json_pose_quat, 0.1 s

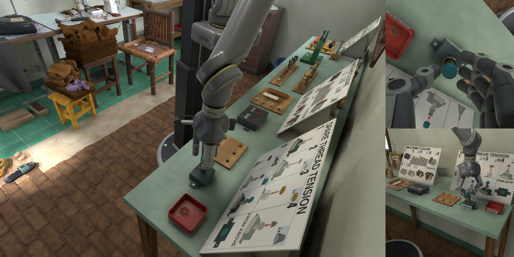R 494 -416 99, 0 0 -100, -81 59 0, 31, tips 0 -28 176, 30 25 178, 0 26 178, -30 25 178. Camera 825 -748 603, -59 48 -65, 58 81 8
{"arm": {"position": [0.494, -0.416, 0.099], "rotation": [0.001, 0.452, -0.892, -0.001], "gripper": 0.031, "thumb": [0.000, -0.028, 0.176], "index": [0.030, 0.025, 0.178], "middle": [0.000, 0.026, 0.178], "ring": [-0.030, 0.025, 0.178]}}

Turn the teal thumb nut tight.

{"arm": {"position": [0.494, -0.415, 0.099], "index": [0.030, 0.026, 0.178], "ring": [-0.030, 0.026, 0.178]}}
